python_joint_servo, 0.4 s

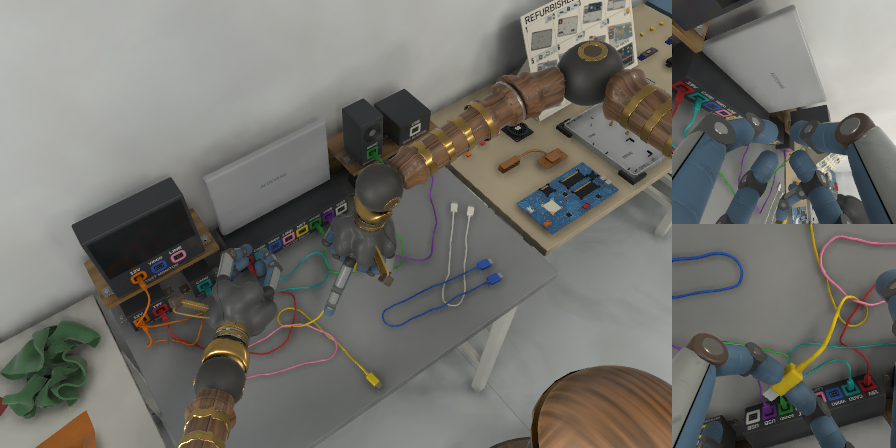R joints 10 90 -102 96 -101 72 -121, 646 156 159, 17 9 -98, 85 49 19, 9, tips 0 -14 162, 116 0 177, 0 15 162, -116 0 177. L joints 83 88 -118 113 58 12 -136, 724 341 248, 77 -60 -22, 44 24 87, 25, tips 0 22 179, 22 0 179, 0 -22 179, -22 0 179. Torso joints 352. Base. Camera 87 520 1184, 52 -31 -80, -56 -83 -5
right.servo_j([0.167, 1.573, -1.774, 1.676, -1.768, 1.265, -2.105])
right.gripper.move(0.009)
right.move_thumb(0.000, -0.014, 0.162)
right.move_index(0.116, 0.000, 0.177)
right.move_middle(0.000, 0.015, 0.162)
right.move_ring(-0.116, 0.000, 0.177)
left.servo_j([1.448, 1.538, -2.057, 1.978, 1.015, 0.213, -2.378])
left.gripper.move(0.025)
left.move_thumb(0.000, 0.022, 0.179)
left.move_index(0.022, 0.000, 0.179)
left.move_middle(0.000, -0.022, 0.179)
left.move_ring(-0.022, 0.000, 0.179)
torso.move(0.352)
base.move(0.000, 0.000, 0.000)

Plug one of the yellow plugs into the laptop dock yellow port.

right.servo_j([0.331, 1.547, -1.820, 1.880, -2.098, 0.995, -2.208])
right.gripper.move(0.000)
right.move_thumb(0.000, -0.004, 0.154)
right.move_index(0.116, 0.000, 0.176)
right.move_middle(0.000, -0.001, 0.150)
left.servo_j([1.422, 1.351, -2.178, 1.906, 0.879, 0.402, -2.219])
left.move_thumb(0.000, 0.022, 0.178)
left.move_index(0.022, 0.000, 0.178)
left.move_middle(0.000, -0.023, 0.179)
torso.move(0.351)
